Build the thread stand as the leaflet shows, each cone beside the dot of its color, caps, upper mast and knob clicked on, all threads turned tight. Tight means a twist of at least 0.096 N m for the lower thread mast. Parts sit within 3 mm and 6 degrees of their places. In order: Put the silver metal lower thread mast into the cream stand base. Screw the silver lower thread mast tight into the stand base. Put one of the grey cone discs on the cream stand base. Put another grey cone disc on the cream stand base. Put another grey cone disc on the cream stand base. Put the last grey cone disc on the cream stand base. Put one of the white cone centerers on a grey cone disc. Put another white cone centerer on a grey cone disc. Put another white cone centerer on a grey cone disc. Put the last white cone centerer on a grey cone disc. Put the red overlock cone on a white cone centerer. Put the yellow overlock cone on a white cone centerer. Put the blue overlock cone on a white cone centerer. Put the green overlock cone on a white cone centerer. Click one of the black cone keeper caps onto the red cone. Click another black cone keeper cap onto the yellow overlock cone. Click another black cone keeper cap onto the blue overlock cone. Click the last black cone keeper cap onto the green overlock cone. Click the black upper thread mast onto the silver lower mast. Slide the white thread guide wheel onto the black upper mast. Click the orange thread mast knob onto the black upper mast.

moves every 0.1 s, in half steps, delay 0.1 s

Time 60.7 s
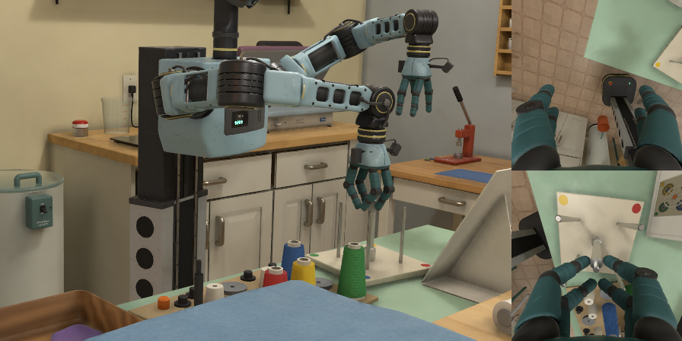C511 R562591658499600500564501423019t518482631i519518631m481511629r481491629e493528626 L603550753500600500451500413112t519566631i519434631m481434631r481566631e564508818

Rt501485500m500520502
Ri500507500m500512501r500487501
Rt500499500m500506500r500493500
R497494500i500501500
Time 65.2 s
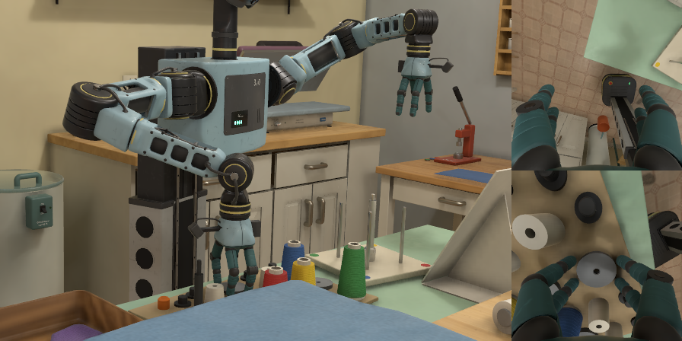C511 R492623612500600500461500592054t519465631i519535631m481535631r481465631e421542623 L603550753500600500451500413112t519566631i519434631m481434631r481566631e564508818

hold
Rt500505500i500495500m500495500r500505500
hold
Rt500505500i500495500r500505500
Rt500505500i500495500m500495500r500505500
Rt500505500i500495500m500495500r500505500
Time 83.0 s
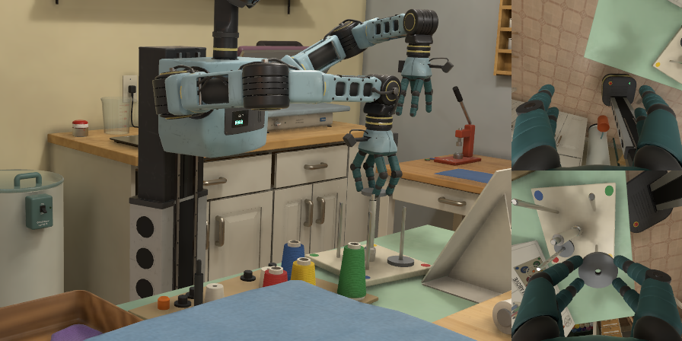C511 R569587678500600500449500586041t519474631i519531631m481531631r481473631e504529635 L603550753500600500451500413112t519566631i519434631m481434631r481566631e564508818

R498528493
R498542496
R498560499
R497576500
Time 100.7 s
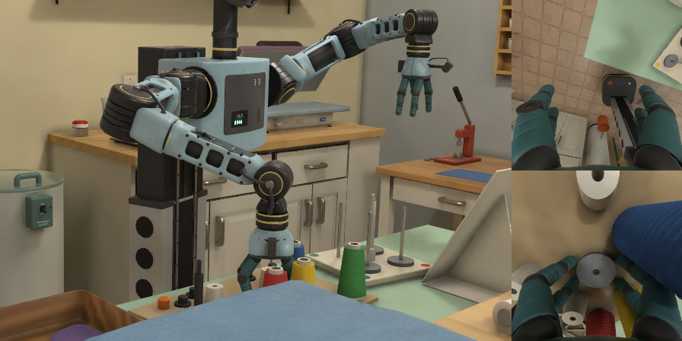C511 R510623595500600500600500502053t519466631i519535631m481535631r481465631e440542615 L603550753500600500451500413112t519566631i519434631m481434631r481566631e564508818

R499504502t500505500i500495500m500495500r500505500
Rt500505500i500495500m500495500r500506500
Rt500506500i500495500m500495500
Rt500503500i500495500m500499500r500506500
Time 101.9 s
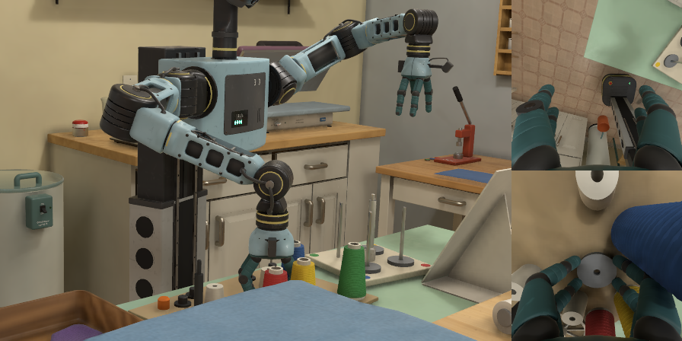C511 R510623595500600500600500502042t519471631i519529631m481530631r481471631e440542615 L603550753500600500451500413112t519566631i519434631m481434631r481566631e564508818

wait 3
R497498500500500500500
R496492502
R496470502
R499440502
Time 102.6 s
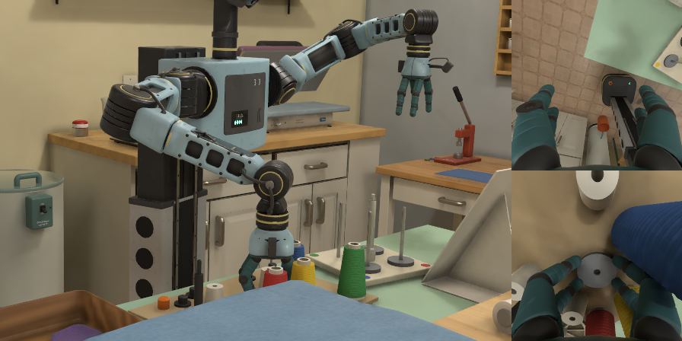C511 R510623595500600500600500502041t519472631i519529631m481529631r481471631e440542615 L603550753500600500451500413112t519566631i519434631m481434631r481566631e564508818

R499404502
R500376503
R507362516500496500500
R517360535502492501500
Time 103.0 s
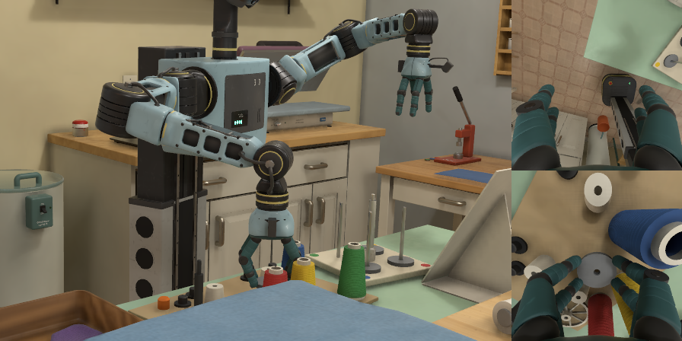C511 R510611595501600500600499502041t519472631i519529631m481529631r481471631e437540616 L602550753500600500451500413112t519566631i519434631m481434631r481566631e564508818

R537378571502482501500
R557402603500474503500
R574434633500466503500e566476487
R584460652500460500500e584476487
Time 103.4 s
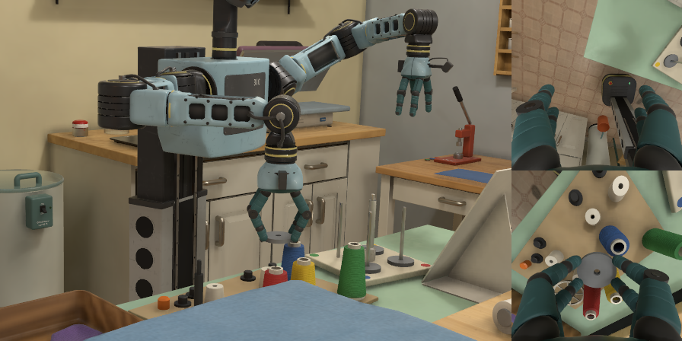C511 R514592603500600500600500509041t519472631i519529631m481529631r481471631e438537615 L602550753500600500451500413112t519566631i519434631m481434631r481566631e564508818

R588478663500458500500e600474490
R589486667500456500500e616476496
R590488670503456500500e630474505
R590490670503456500500
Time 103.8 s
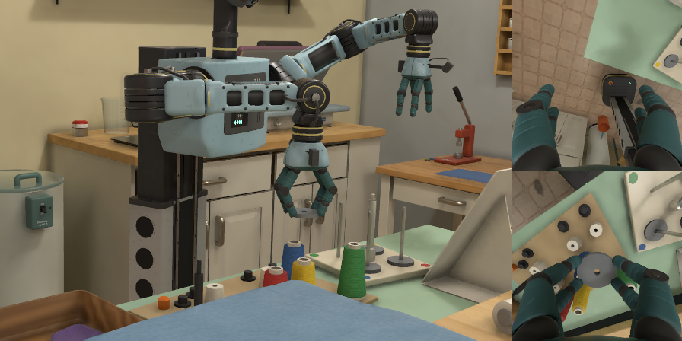C511 R528586627500600499595500530041t519472631i519529631m481529631r481471631e452534614 L603550753500600500451500413112t519566631i519434631m481434631r481566631e564508818

R588490669503458500500
R585492660503460500500
R568502633501466498500
R548512598501474498500
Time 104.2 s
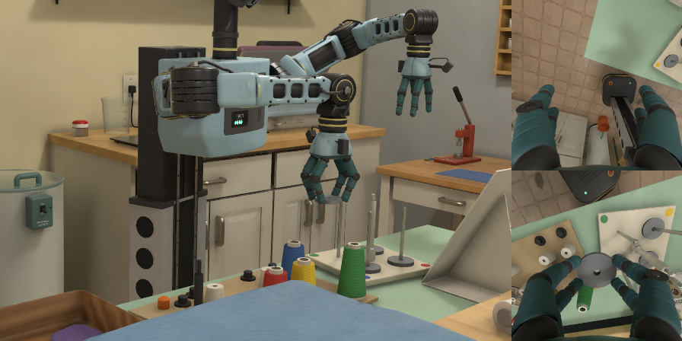C511 R542585652499600499586501550041t519472631i519529631m481529631r481471631e474530617 L603550753500600500451500413112t519566631i519434631m481434631r481566631e564508818

R526514559
R512510529
hold
hold
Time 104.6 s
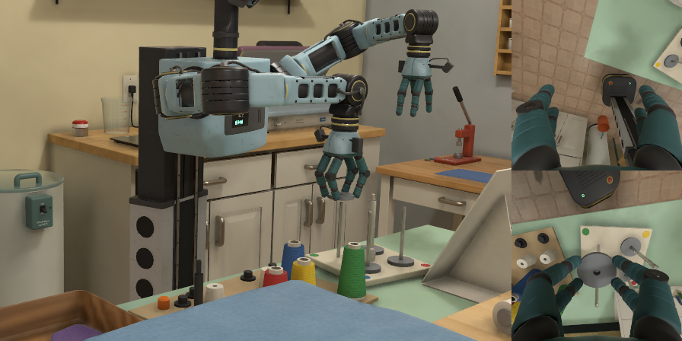C511 R548587664499600499580501560041t519472631i519529631m481529631r481471631e485530621 L603550753500600500451500413112t519566631i519434631m481434631r481566631e564508818

hold
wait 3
R496500499
hold
hold
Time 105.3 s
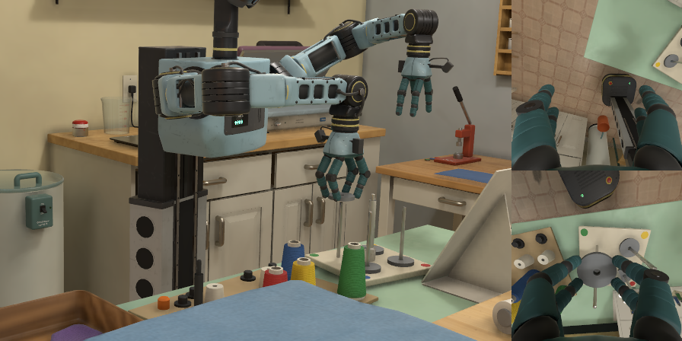C511 R549587664500600500580500560041t519472631i519529631m481529631r481471631e485531621 L603550753500600500451500413112t519566631i519434631m481434631r481566631e564508818

hold
R497506500
R500516500
R500532500e506506502
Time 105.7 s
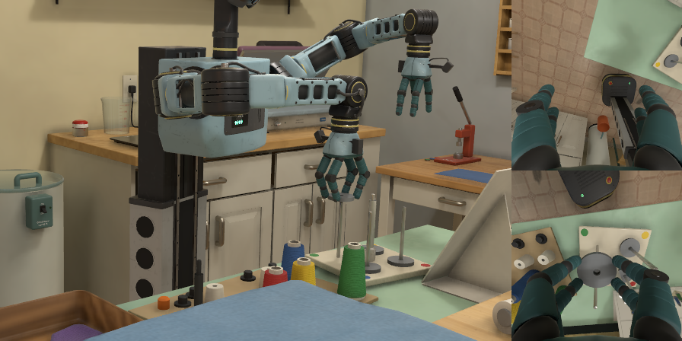C511 R548587664500600500580500560041t519472631i519529631m481529631r481471631e485531621 L603550753500600500451500413112t519566631i519434631m481434631r481566631e564508818

R500546500
R497562500
R497576500
R496586502
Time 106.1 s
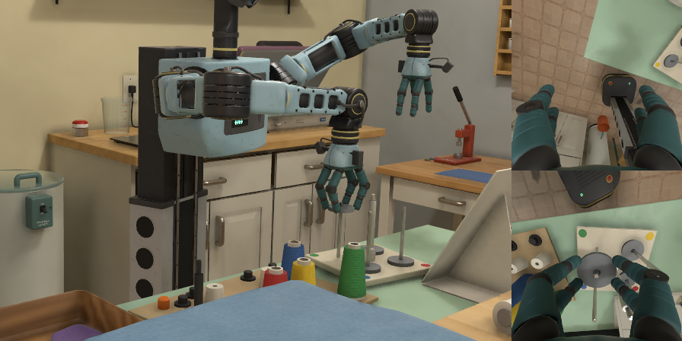C511 R549593664500600500580500560041t519472631i519529631m481529631r481471631e486532621 L603550753500600500451500413112t519566631i519434631m481434631r481566631e564508818

R497588500
R497578500
R497564500
R497540500
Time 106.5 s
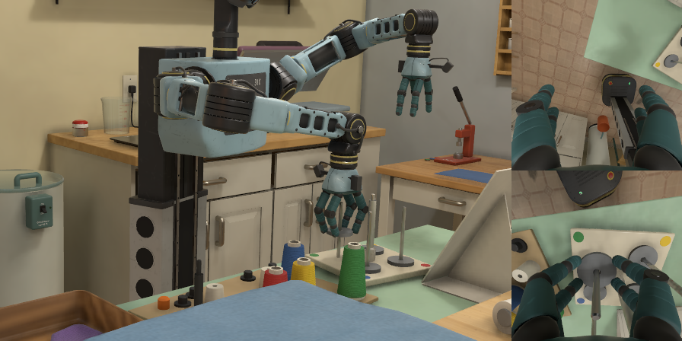C511 R549607664499600500580501560041t519472631i519529631m481529631r481471631e487538621 L603550753500600500451500413112t519566631i519434631m481434631r481566631e564508818

hold
hold
hold
R497500500
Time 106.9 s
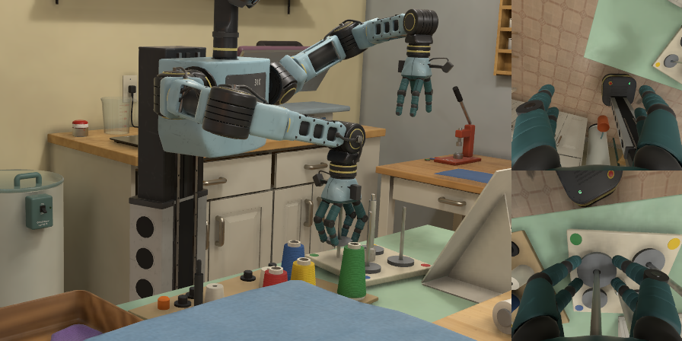C511 R549612664500600500580501560041t519472631i519529631m481529631r481471631e487541622 L603550753500600500451500413112t519566631i519434631m481434631r481566631e564508818

hold
Rt500503499i500496499m500495499r500504499
Rt500501500i500499500m500498500r500501500
Rt500499500i500501500m500501500r500499500
Rt500497500i500503500m500503500r500497500
Rt500495500i500505500m500505500r500495500
Rt500494500i500506500m500505500r500494500
Rt500496500i500504500r500496500
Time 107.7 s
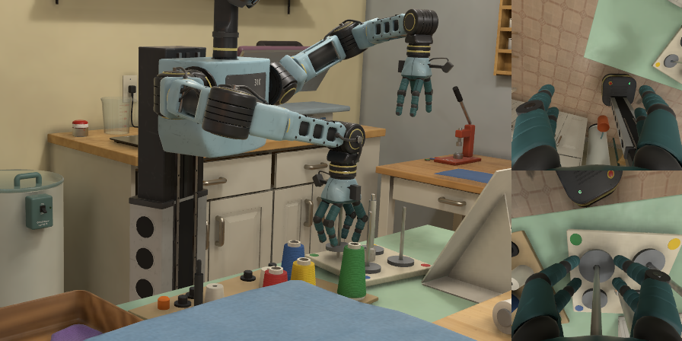C511 R549612664500600500580500560047t519469631i519532631m481532631r481468631e487541622 L603550753500600500451500413112t519566631i519434631m481434631r481566631e564508818

hold
hold
hold
R497476500t500512500i500488500m500488500r500512500
R497450500e497474497 Le501500498
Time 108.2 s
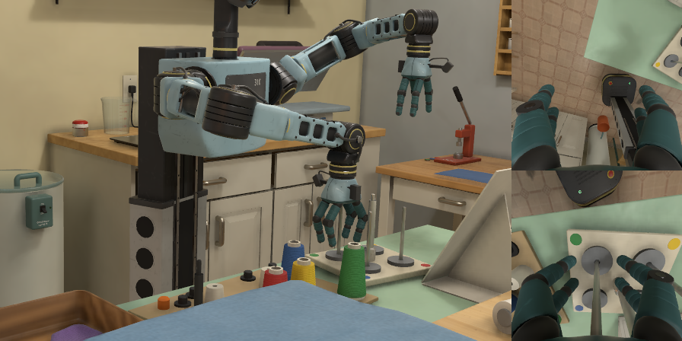C511 R549612664500600500580500560054t519465631i519535631m481535631r481465631e487541622 L603550753500600500451500413112t519566631i519434631m481434631r481566631e564508818

R497414500t500512500i500488500m500488500r500512500e493462496
R496388499500498500500t500504499i500493499m500493498r500507499e490450497
R488374487502484501500t500513496i500481494m500480493r500520494e480450493
R475376474502466501500t500504499i500494498m500493498r500506498e463452487
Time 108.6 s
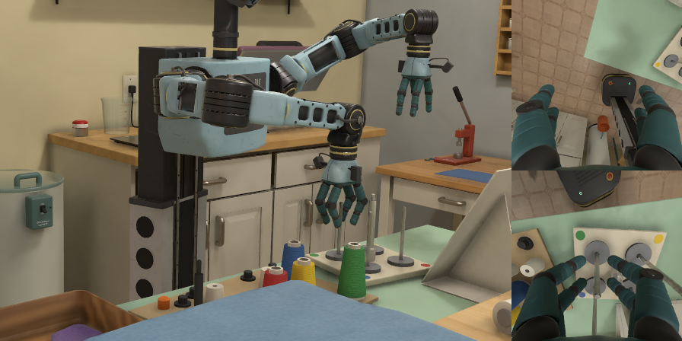C511 R549602664500600500580500560029t519478631i519523631m481523631r481477631e486536621 L603550753500600500451500413112t519566631i519434631m481434631r481566631e564508818

R453414450502438501500t500510497i500486495m500486495r500514495
R436458430499412502500t500495502i500507503m500508503r500492503
R423502414499394502500r500492503
R418532408499386502500
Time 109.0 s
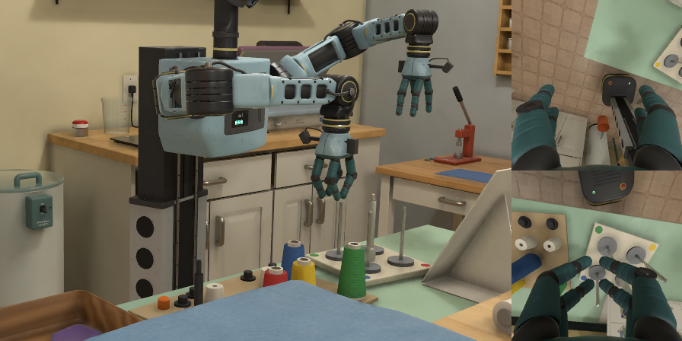C511 R542586657501600500556500583014t519484630i519514629m481513629r481486629e478531618 L603550753500600500451500413112t519566631i519434631m481434631r481566631e564508818

R417548406500382503500
R417558409500382503500
R423572417499392502500
R433586428499406502500e420526498
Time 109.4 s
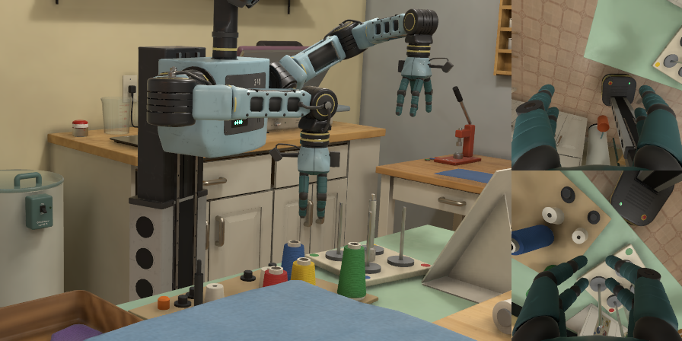C511 R530593642500600501497499600024t519480631i519520631m481520631r481480631e461535614 L603550753500600500451500413112t519566631i519434631m481434631r481566631e564508818

R450590450499434502500e448522500
R469580471499460502500e473516501
R485554487e490510499
hold
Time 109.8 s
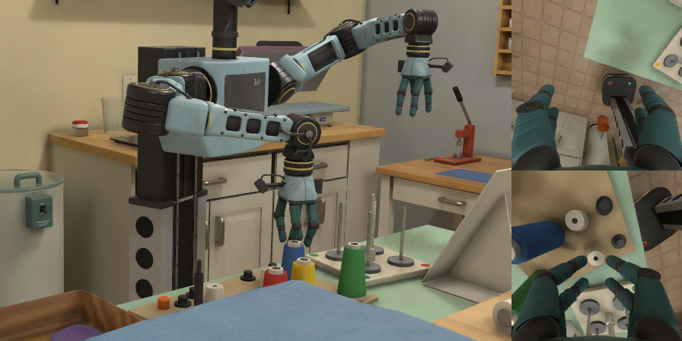C511 R523605635500600501464499593024t519480631i519520631m481520631r481480631e450539614 L602550753500600500451500413112t519566631i519434631m481434631r481566631e564508818

R496510499
hold
hold
R499500502
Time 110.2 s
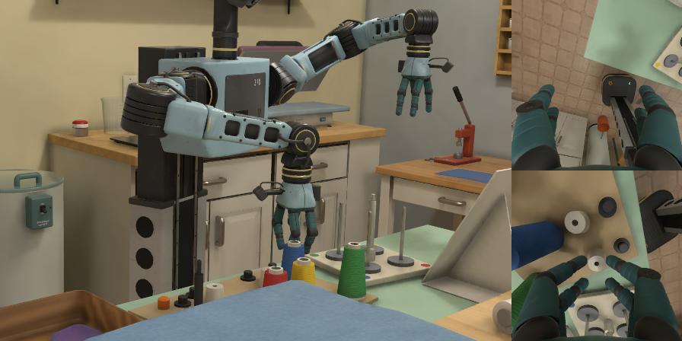C511 R522609634500600500461499592024t519480631i519520631m481520631r481480631e450540614 L603550753500600500451500413112t519566631i519434631m481434631r481566631e564508818

R499502502
R499518502
R499534502
R499546502
R500548500
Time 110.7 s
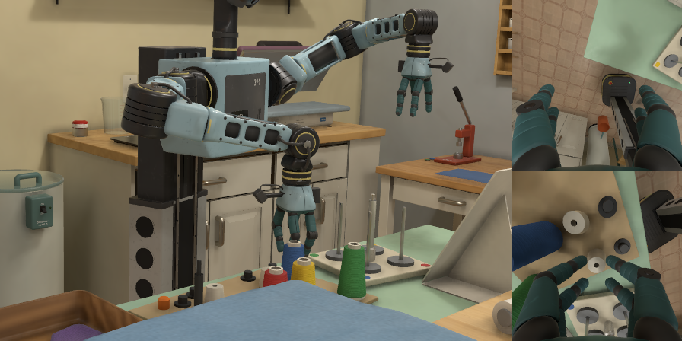C511 R522611634499600500461499592024t519480631i519520631m481520631r481480631e450540614 L603550753500600500451500413112t519566631i519434631m481434631r481566631e564508818

R499536502
hold
hold
hold
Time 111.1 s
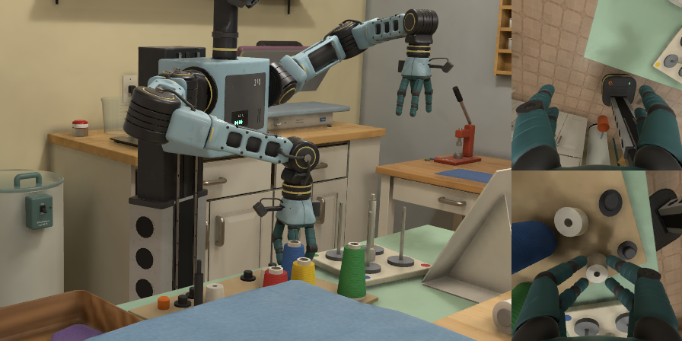C511 R522617634499600500461499592024t519480631i519520631m481520631r481480631e451542614 L603550753500600500451500413112t519566631i519434631m481434631r481566631e564508818

hold
Rt500504500i500495500m500496500r500505500
hold
Rt500504500i500495500m500496500
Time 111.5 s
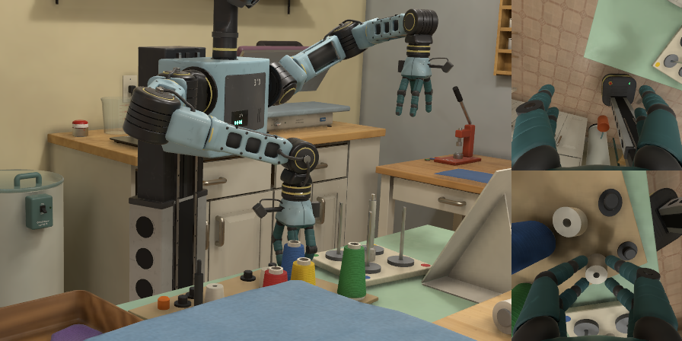C511 R522618634500600500461500592023t519480631i519519631m481520631r481481631e451542614 L603550753500600500451500413112t519566631i519434631m481434631r481566631e564508818

Rt500504500i500496500m500496500r500504500
Rt500504500i500497500m500496500
Rt500502499i500496499m500496499r500504499
Rt500504498i500492497m500493497r500508497
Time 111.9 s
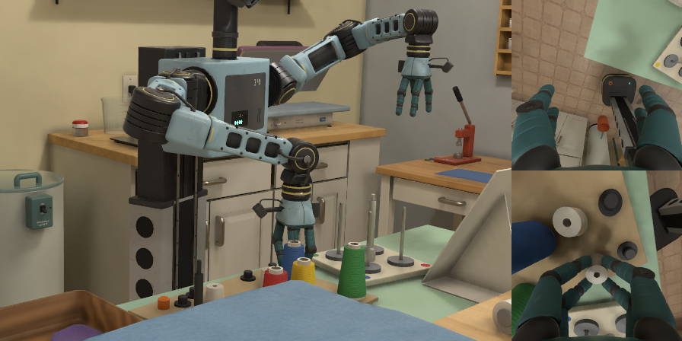C511 R522618634500600500461500592011t519486631i519514631m481515631r481486631e451542614 L603550753500600500451500413112t519566631i519434631m481434631r481566631e564508818

Rt500501499i500495498m500496498r500505498
R500496500m500497499
R500472500
R499444502t500501500
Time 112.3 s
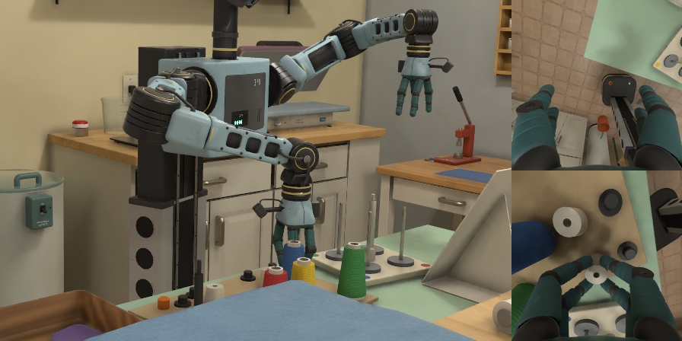C511 R522618634500600500461499592009t519487630i519512630m481513630r481487631e451542614 L603550753500600500451500413112t519566631i519434631m481434631r481566631e564508818

R499406502
R500378503m500497499
R510360506t500502499i500496498m500496498r500506498
R530356515t500503499i500495498m500495498e530460499
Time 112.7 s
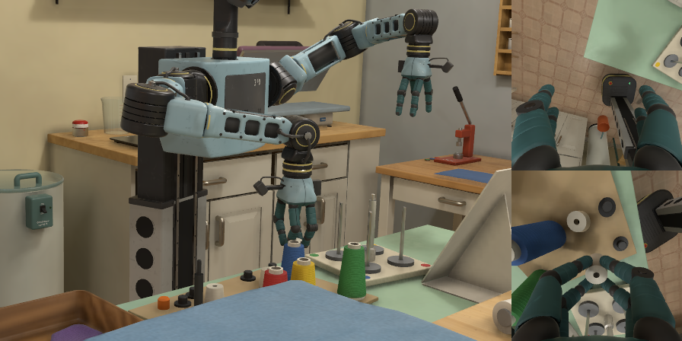C511 R523604634500600500461500592008t519487630i519512630m481513630r481487631e449540614 L603550753500600500451500413112t519566631i519434631m481434631r481566631e564508818

R566374527e575454501
R604398541
R638430556i500495498
R659456566
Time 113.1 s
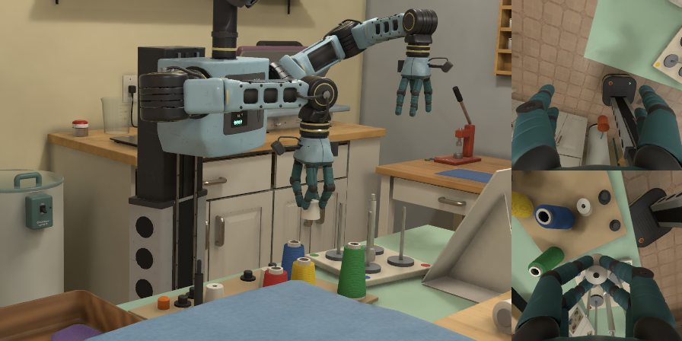C511 R530586637500600500461500592007t519488630i519511630m481513630r481487630e458533614 L602550753500600500451500413112t519566631i519434631m481434631r481566631e564508818

R669472572498500499500
R672482575e671484576
R671486574e661486594
R663490570e651492609
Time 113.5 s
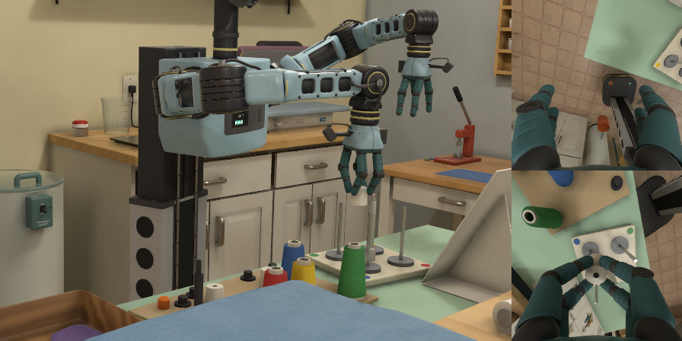C511 R559580648498600500461499592007t519488630i519511630m481513630r481487630e484530621 L603550753500600500451500413112t519566631i519434631m481434631r481566631e564508818

R634502558e615502600
R597512543
R555514525
hold
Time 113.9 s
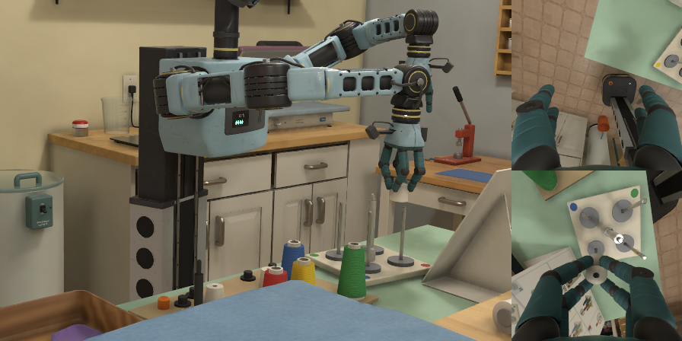C511 R580580657498600500461499592007t519488630i519511630m481513630r481487630e505529636 L603550753500600500451500413112t519566631i519434631m481434631r481566631e564508818

hold
hold
R498500499500500497500
hold
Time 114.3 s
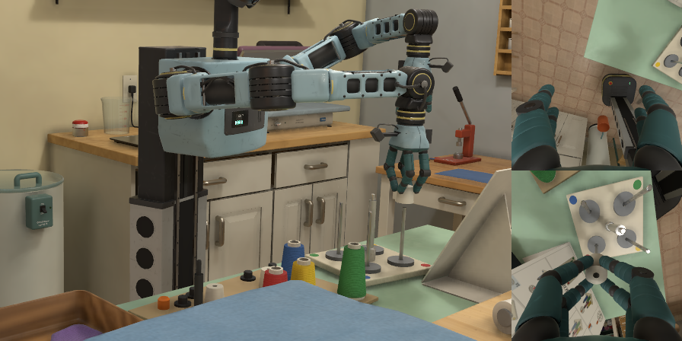C511 R582581658499600500461500592007t519488630i519511630m481513630r481487630e508529639 L603550753500600500451500413112t519566631i519434631m481434631r481566631e564508818

hold
R497508497
R497516497
R496524499
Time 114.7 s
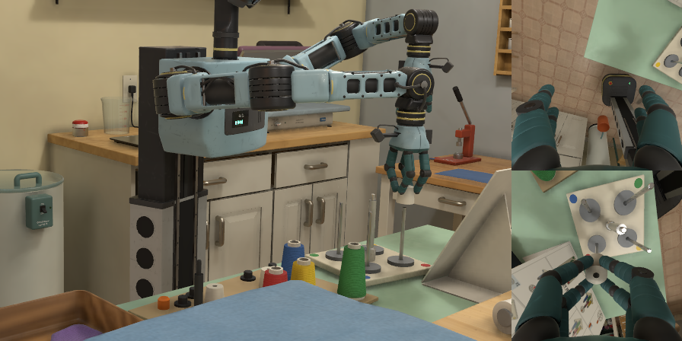C511 R582582658500600500461500592007t519488630i519511630m481513630r481487630e507530639 L603550753500600500451500413112t519566631i519434631m481434631r481566631e564509818

R496532499
R496550499
R496568499
R497582500
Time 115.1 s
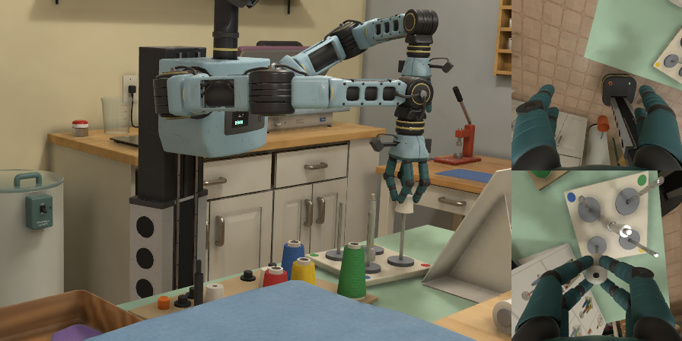C511 R582588658500600500461500592007t519488630i519511630m481513630r481487630e507532638 L603550753500600500451500413112t519566631i519434631m481434631r481566631e564509818

R497590500e503540503
R497592500e508540506
R497590500t500501500i500496499m500497499r500505498e505538507
R497580500m500496499r500506498e508534509
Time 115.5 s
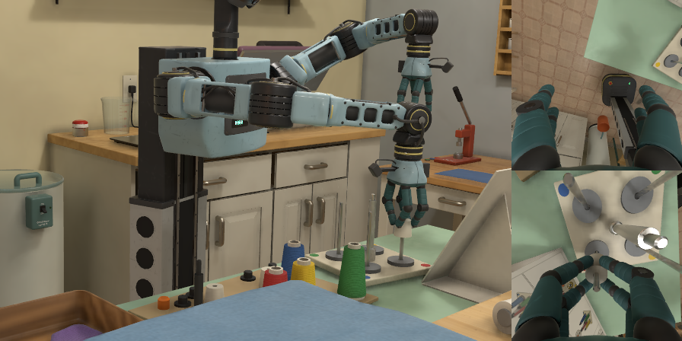C511 R582602658500600500461500592007t519488630i519511630m481513630r481487630e508538638 L603550753500600500451500413112t519566631i519434631m481434631r481566631e564509818

R497566500r500505498e502530507
R497542500
Ri500495498m500495498r500506498
hold
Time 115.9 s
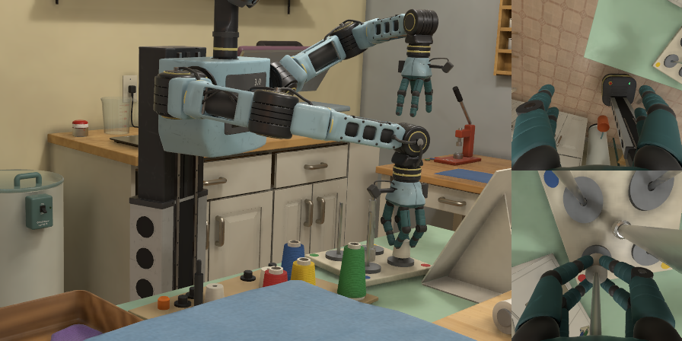C511 R582612658500600500461500592007t519488630i519511630m481513630r481487630e508543639 L603550753500600500451500413112t519566631i519434631m481434631r481566631e564508818

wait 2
Rt499502499
Rt499499500i500499499m500499500r500503499
Rt499495501i500505501m500504501r500497500
Rt500492501i500509501m500508501r500493500
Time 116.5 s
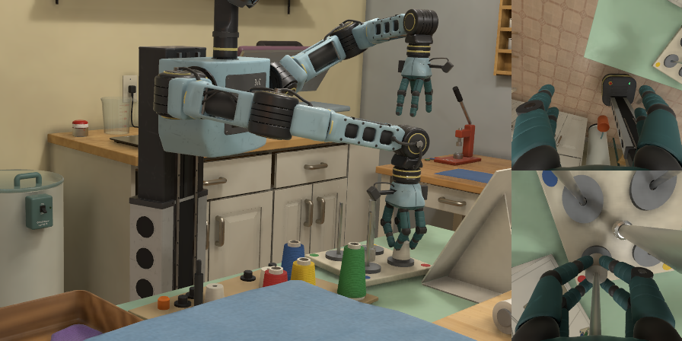C511 R582612658500600500461500592007t519488630i519511630m481513630r481487631e508543639 L603550753500600500451500413112t519566631i519434631m481434631r481566631e564508818

Rt500493501i500509501m500508501r500492501
hold
Rm500502500r500497500
Ri500501500r500499500
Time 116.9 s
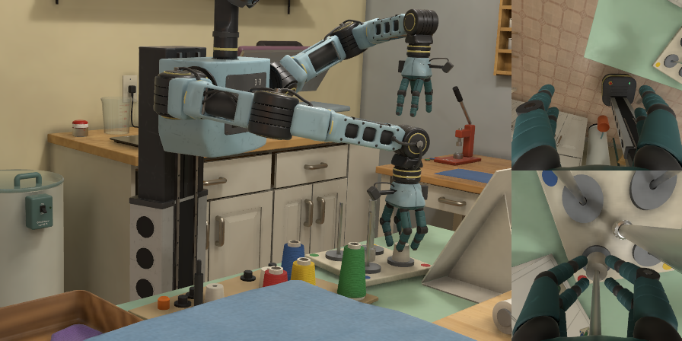C511 R582612658500600500461500592024t519480631i519520631m481520631r481480631e508543639 L603550753500600500451500413112t519566631i519434631m481434631r481566631e564508818

R497494497
R497474497
R497446497
R497410500
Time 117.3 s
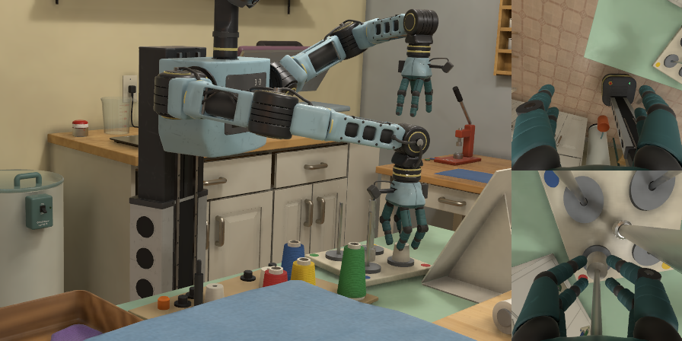C511 R582610658500600500461500592025t519479631i519521631m481520631r481479631e508543639 L603550753500600500451500413112t519566631i519434631m481434631r481566631e564508818

R493384499
R481368489e484440484
R461368475e468438470
R426390451502498501500e436446443
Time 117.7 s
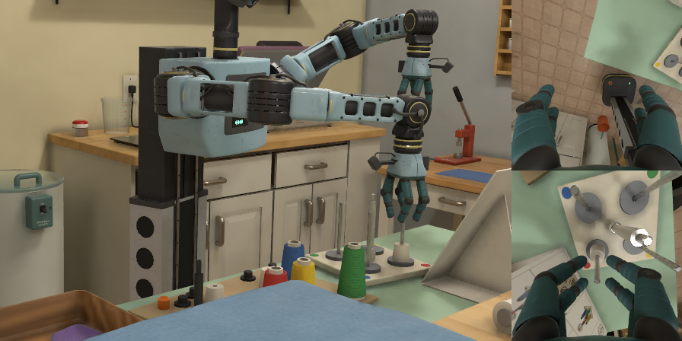C511 R581593657501600500461501592025t519479631i519521631m481520631r481479631e507536637 L603550753500600500451500413112t519566631i519434631m481434631r481566631e564508818

R395416432
R369448413502496501500
R354472403
R345490398500496503500
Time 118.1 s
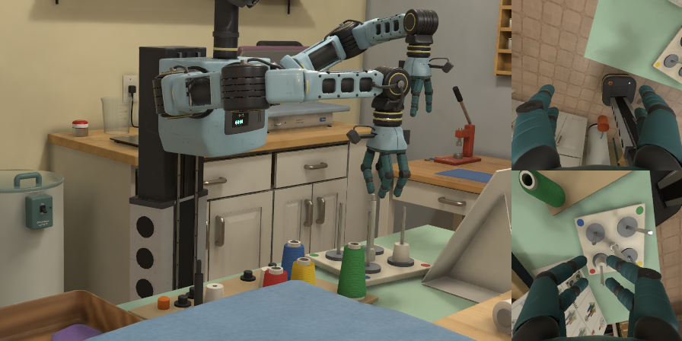C511 R566580647502600500460501592025t519479631i519521631m481520631r481479631e494529627 L603550753500600500451500413112t519566631i519434631m481434631r481566631e564508818

R342496398e347510439
R342500398500496503500e344512455
R344500400e344514471
R344502400500496503500e343522485
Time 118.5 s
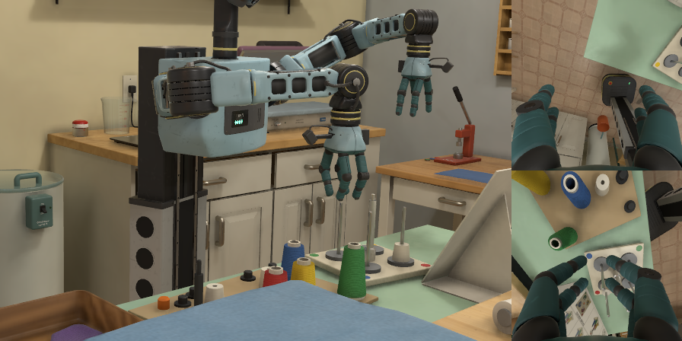C511 R543580631502600500458501591025t519479631i519521631m481520631r481479631e470530616 L603550753500600500451500413112t519566631i519434631m481434631r481566631e564508818

R342502398e345522500
R342500398500496503500
R342500398
R344500400
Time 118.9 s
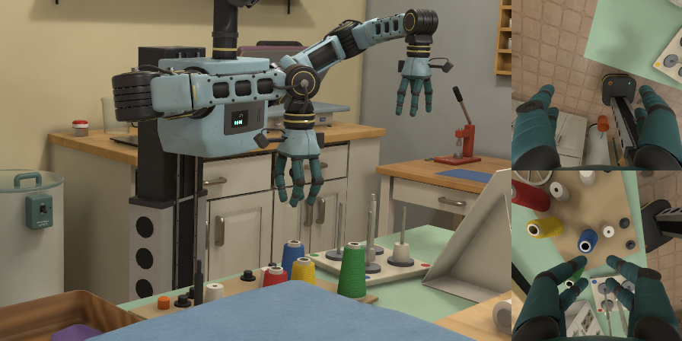C511 R519580615502600500457501590025t519479631i519521631m481520631r481479631e445534614 L602550753500600500451500413112t519566631i519434631m481434631r481566631e564509818

R345504401499498504500
R350516405499496504500
R362534412
R394564434
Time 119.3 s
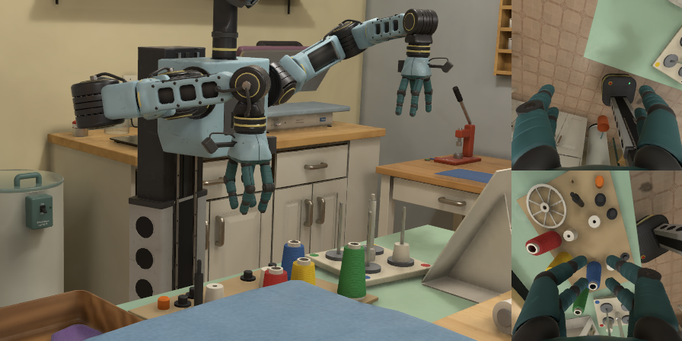C511 R496581600501600500455500589025t519479631i519521631m481520631r481479631e425538620 L602550753500600500451500413112t519566631i519434631m481434631r481566631e564509818

R430594456
R461612478
R481618492
R491608498
